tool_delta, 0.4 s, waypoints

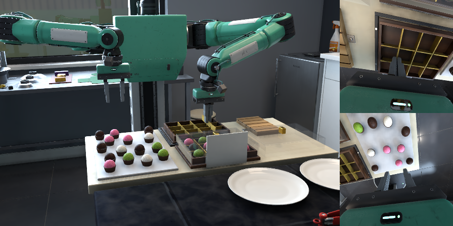R -199 283 1187, 0 100 0, -98 0 -20, 39. L 138 392 1267, -1 100 5, -97 0 -25, 1. Base. Camera 1205, -1 28 96, 100 2 0

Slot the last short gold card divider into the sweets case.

R500500500 L499500509501505500499 B500500500
